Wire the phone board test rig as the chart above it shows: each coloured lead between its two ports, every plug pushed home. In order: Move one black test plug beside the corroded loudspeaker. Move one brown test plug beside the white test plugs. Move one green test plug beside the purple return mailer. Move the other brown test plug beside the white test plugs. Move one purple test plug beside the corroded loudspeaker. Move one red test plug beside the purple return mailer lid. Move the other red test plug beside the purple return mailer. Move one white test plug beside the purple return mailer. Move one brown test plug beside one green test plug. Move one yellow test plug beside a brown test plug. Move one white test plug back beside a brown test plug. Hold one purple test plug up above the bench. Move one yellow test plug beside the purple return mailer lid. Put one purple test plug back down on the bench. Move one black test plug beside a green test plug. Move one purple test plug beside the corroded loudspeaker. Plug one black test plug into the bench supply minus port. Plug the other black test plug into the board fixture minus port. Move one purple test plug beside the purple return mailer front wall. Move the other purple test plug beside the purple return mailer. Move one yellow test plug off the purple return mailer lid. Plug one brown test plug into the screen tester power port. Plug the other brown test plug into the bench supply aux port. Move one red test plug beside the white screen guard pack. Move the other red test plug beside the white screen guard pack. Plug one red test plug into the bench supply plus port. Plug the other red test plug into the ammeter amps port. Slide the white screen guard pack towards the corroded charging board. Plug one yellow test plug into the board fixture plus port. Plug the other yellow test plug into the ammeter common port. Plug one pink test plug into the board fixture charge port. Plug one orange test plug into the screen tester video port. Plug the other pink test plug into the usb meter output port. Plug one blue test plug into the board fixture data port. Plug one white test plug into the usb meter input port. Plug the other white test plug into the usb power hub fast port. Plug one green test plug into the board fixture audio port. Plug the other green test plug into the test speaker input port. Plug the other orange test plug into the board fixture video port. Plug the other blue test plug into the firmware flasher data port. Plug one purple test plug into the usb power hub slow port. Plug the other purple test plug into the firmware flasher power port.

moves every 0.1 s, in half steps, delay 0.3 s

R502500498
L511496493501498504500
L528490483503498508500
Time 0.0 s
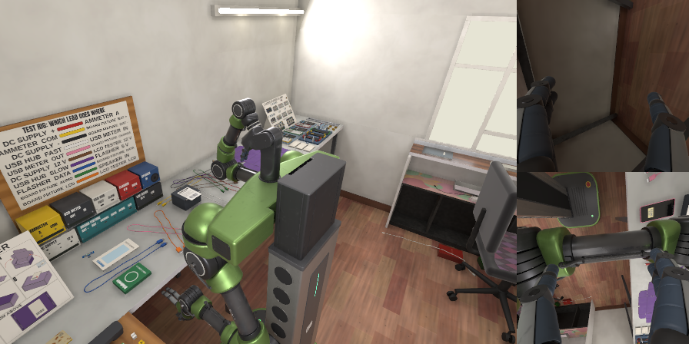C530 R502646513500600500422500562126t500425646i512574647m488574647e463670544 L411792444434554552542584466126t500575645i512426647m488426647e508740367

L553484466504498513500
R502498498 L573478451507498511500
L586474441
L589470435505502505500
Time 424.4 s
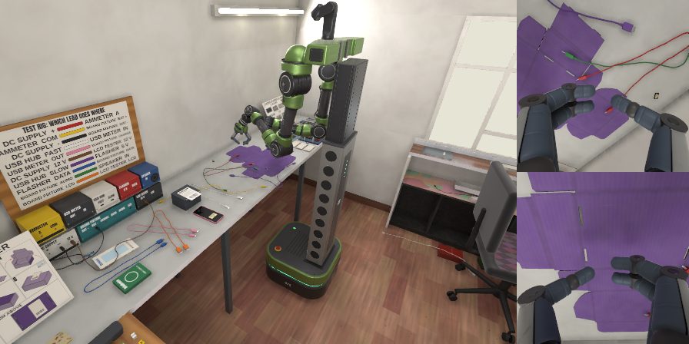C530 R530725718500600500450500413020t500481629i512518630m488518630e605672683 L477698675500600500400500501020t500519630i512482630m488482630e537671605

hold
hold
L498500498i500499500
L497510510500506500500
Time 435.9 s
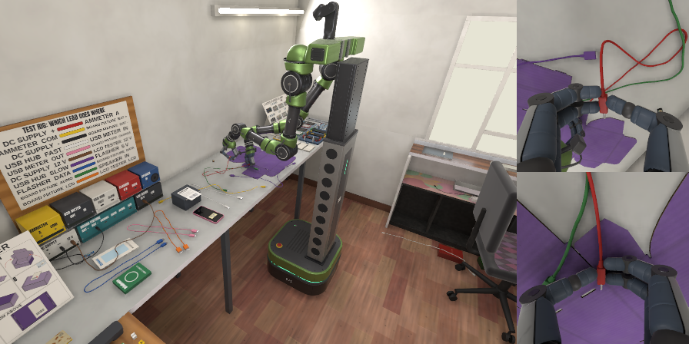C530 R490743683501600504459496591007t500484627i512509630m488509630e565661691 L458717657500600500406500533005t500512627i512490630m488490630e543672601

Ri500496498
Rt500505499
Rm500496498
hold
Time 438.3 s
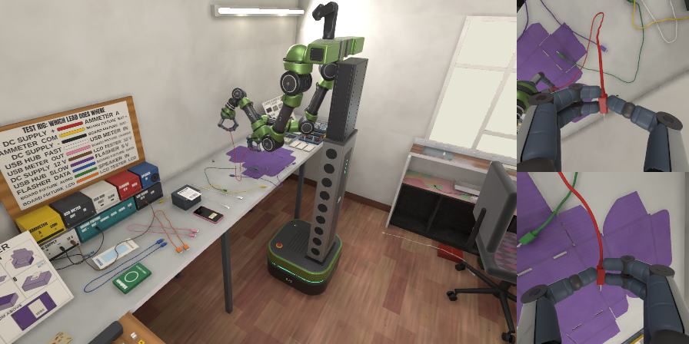C530 R494718696470593520439465571005t500485627i512508630m488507630e586669690 L458668656500600500403500475005t500512627i512490630m488490630e525667617

R535452569552436505500
R535452569553436497500
R533450569554436489500
R532448569553438481500
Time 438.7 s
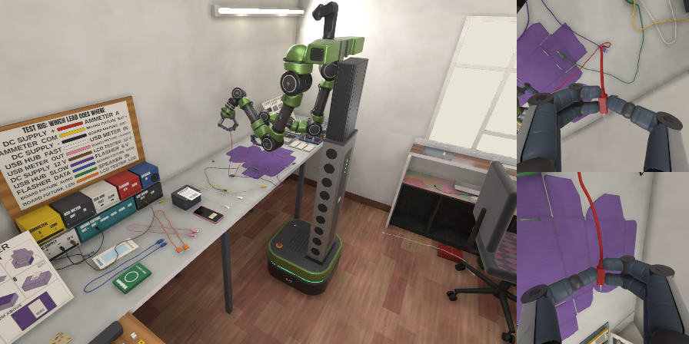C530 R498711704451583528429444543005t500485627i512508630m488507630e599672689 L458667656500600500403500474005t500512627i512490630m488490630e525667617

R530448566550442474500
R528448562548448470500
R527448560545452467500
R525446556539456465500
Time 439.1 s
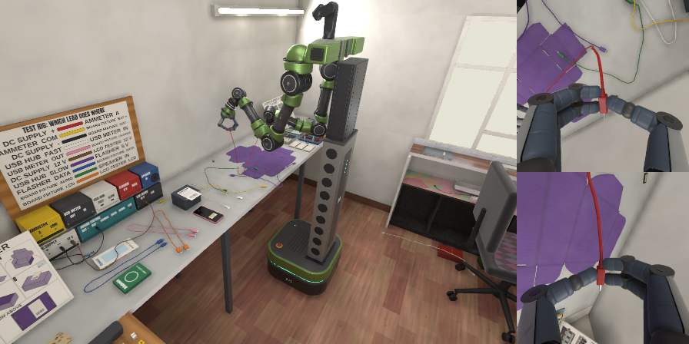C530 R504702717441575531420441492005t500485627i512508630m488507630e606672689 L458667656500600500403500474005t500512627i512490630m488490630e525667617

R523446553535462464500
R522446549529466463500
R522446545524470467500
R523446543518474468500
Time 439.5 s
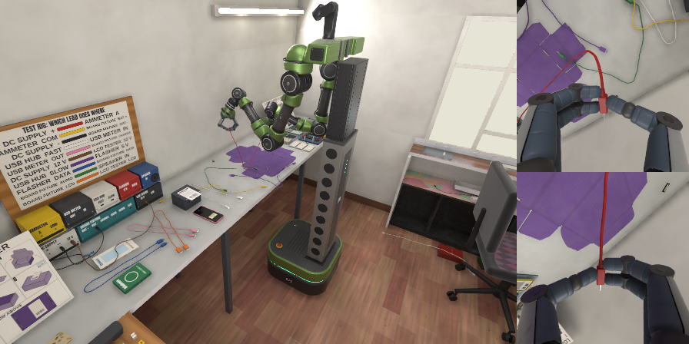C530 R508693728445577533419461455005t500485627i512508630m488507630e605672689 L458668656500600500403500474005t500512627i512490630m488490630e525667617

R523446541514476472500
R521444539510478473500
R523446537505478476500
R524446535501478480500
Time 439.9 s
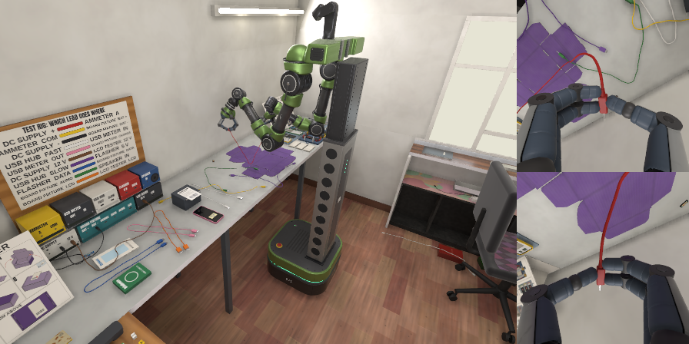C530 R512685736454582535424484437005t500485627i512508630m488507630e602672690 L458668656500600500403500474005t500512627i512490630m488490630e525667617

R524448535500478486500
R522450535499478490500
R518456533501478494500
R516464530502478498500
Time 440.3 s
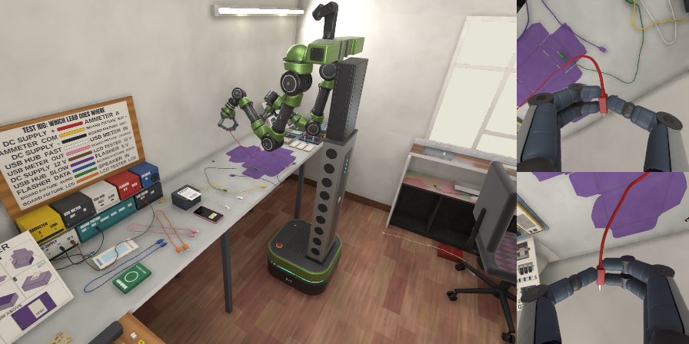C530 R515676742462586533432497427005t500485627i512508630m488507630e597671692 L458668656500600500403500474005t500512627i512490630m488490630e525667617

R512476520502484500500
hold
R504494502502496502500
hold
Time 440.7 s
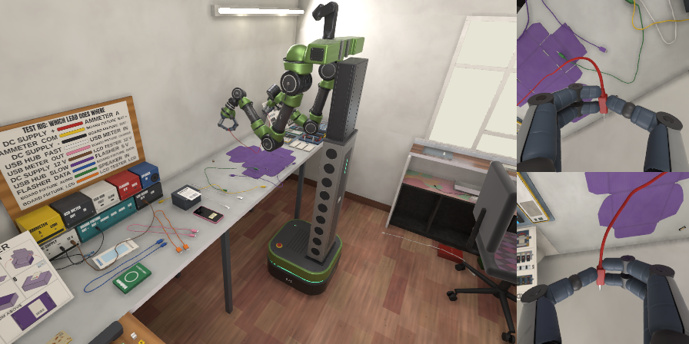C530 R518670747462588528440500420005t500485627i512508630m488507630e595671694 L458668656500600500403500474005t500512627i512490630m488490630e525667617

hold
hold
hold
hold
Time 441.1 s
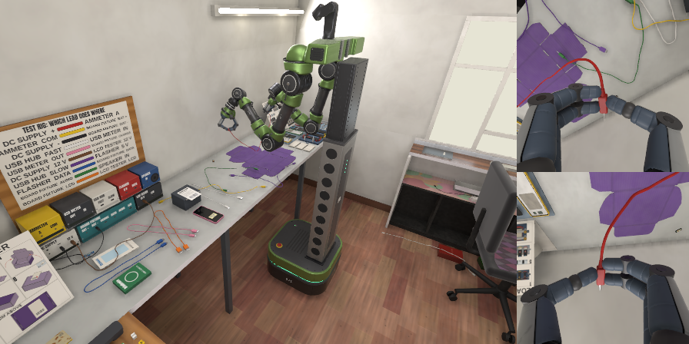C530 R519668749460588526445500417005t500485627i512508630m488507630e595671694 L458668656500600500403500474005t500512627i512490630m488490630e525667617

hold
B499504501
B499510502
B498517502
B497522503
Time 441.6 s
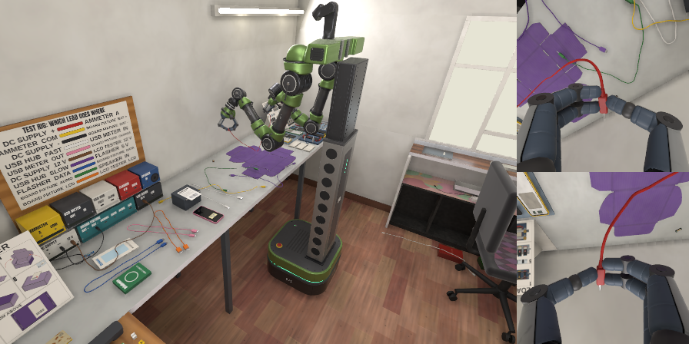C530 R519668749460588527445500417005t500485627i512508630m488507630e596671694 L458668656500600500403500474005t500512627i512490630m488490630e525667617

B495528504
B495533505
B494538505
B494542506
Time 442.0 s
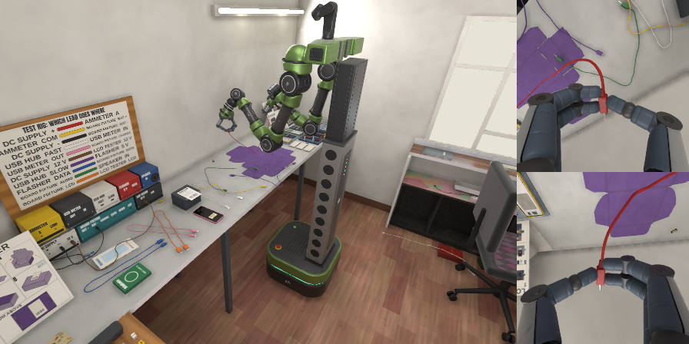C530 R516668743459588526445500416005t500485627i512508630m488507630e593671688 L455667651500600500404500474005t500512627i512490630m488490630e522667611

B493547507
B493551508
B492555508
B491559509
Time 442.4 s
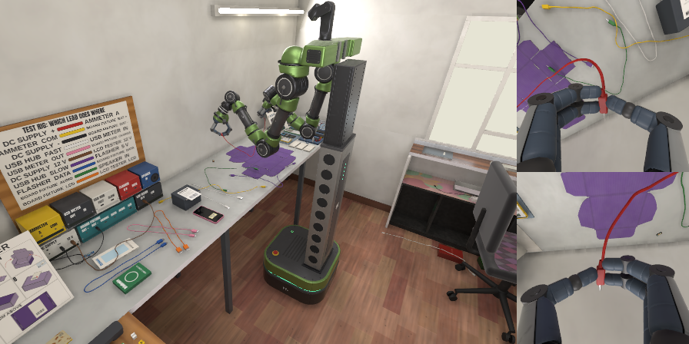C530 R507668727459588526447500415005t500485627i512508630m488507630e585671674 L448667634500600500404500472005t500512627i512490630m488490630e516667596

B490562509
B490565510
B490567510
B489569510
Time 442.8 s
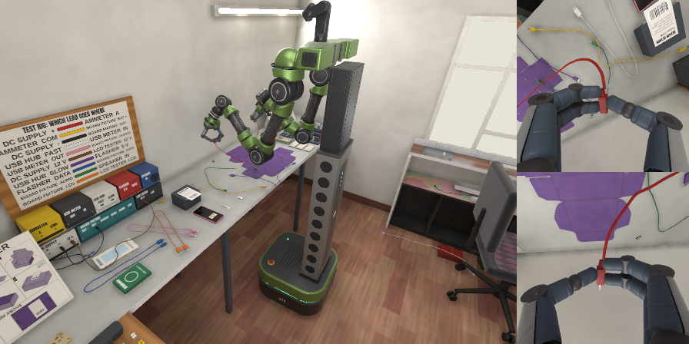C530 R495668704458588525449500414005t500485627i512508630m488507630e574671653 L438668609500600500405500470005t500512627i512490630m488490630e507667573

B489571510
B489573511
B489573511
B488573511
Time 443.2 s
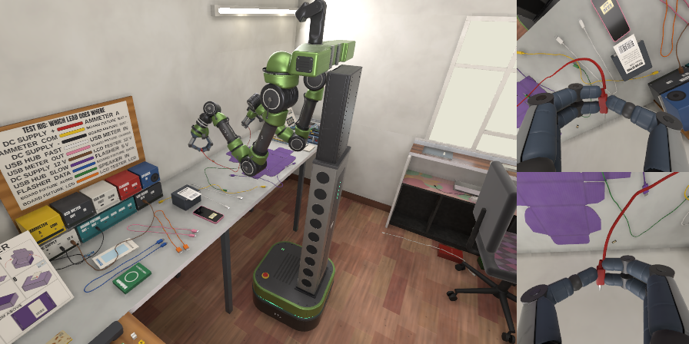C530 R481668675458588523451500413005t500485627i512508630m488507630e562671626 L427668578500600500406500467005t500512627i512490630m488490630e497667544

B489573511
L504498501 B489572511
B489571511
B489570510
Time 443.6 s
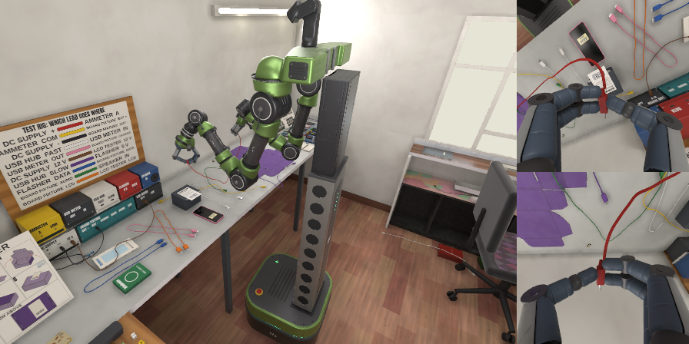C530 R467668643457588522454500411005t500485627i512508630m488507630e549671597 L416668545500600500407500464005t500512627i512490630m488490630e487667513

B490568510
B490566510
B490563510
B491560509
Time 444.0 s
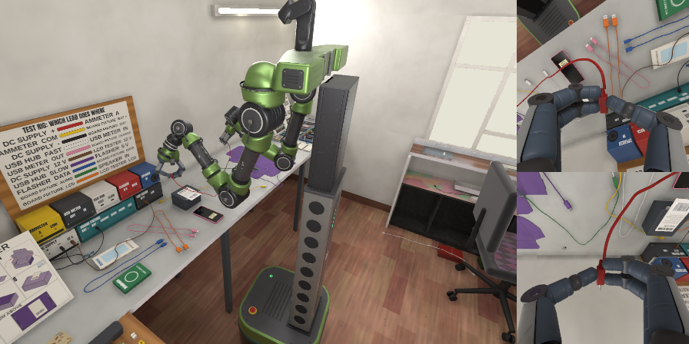C530 R454668611456588521457500410005t500485627i512508630m488507630e538671567 L406668511500600500408500461005t500512627i512490630m488490630e478667482

B492556508
B492552507
B492548507
B493544507
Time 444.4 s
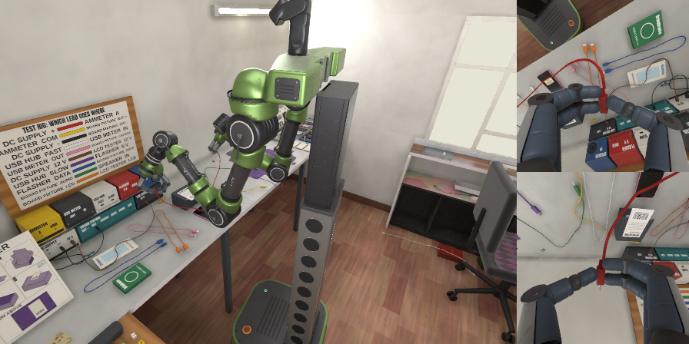C530 R443667582456588520459500409005t500485627i512508630m488507630e528671541 L398668481500600500409500458005t500512627i512490630m488490630e471667454

B495539506
B495534505
B496529504
B496523503
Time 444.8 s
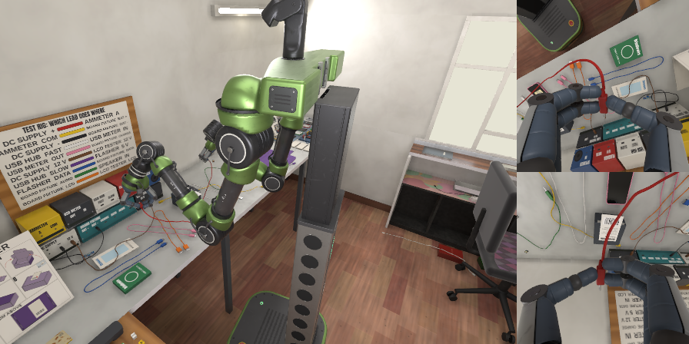C530 R436667560455588519461500408005t500485627i512508630m488507630e522671521 L393668458500600500410500457005t500512627i512490630m488490630e466667432

B498517503
B498512502
B499507501
B502503500
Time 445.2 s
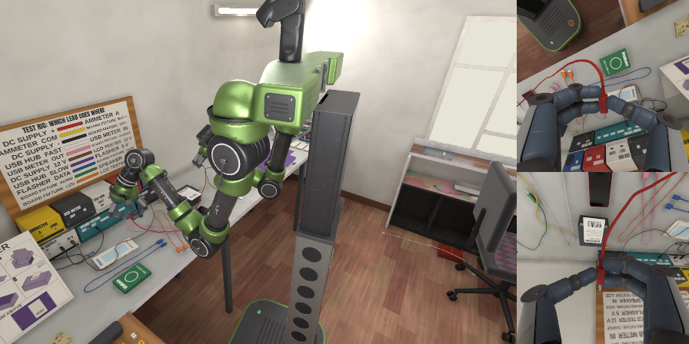C530 R431667546455588518462500407005t500485627i512508630m488507630e518671508 L390668443500600500410500455005t500512627i512490630m488490630e464667419

B509502501
B518505501
B528508502
R494502499500500498500 B537511503
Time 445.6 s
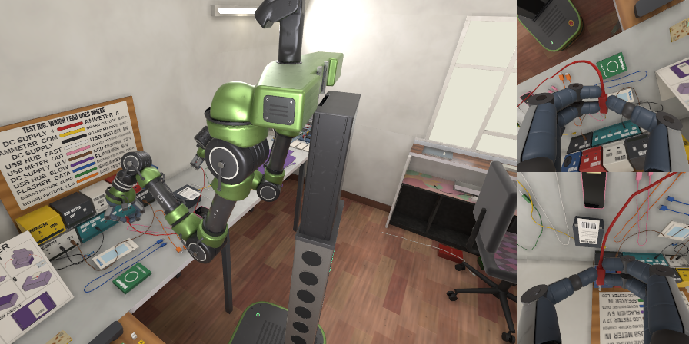C530 R430667542455587518463500407005t500485627i512508630m488507630e516671505 L389667440500600500411500455005t500512627i512490630m488490630e463667415

B544513504
B549515504
R500498498 B553516504
B555517504
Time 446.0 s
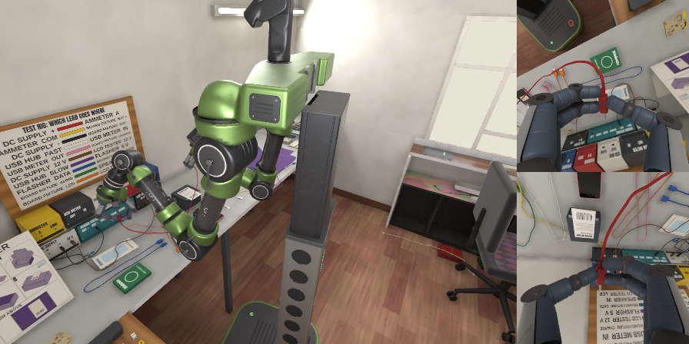C530 R419667544455587518463500407005t500485627i512508630m488507630e505671506 L379667440500600500411500455005t500512627i512490630m488490630e452667416

B556517504
B555516504
B552515504
B547514504
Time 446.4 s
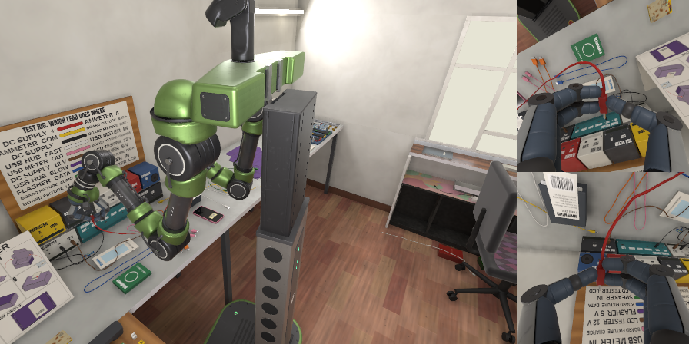C530 R394668544455588517464500407005t500485627i512508630m488507630e481671507 L355668440500600500411500453005t500512627i512490630m488490630e429667417

B541512503
B533510503
B524507502
B514504501
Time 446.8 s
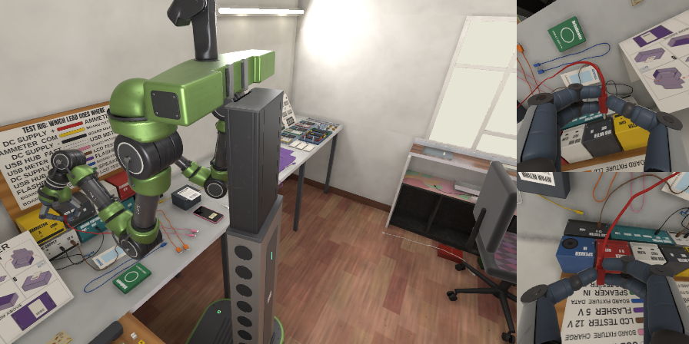C530 R370668544455588517466500406005t500485627i512508630m488507630e458671509 L332668440500600500412500452005t500512627i512490630m488490630e407667418

hold
R506498501
hold
hold
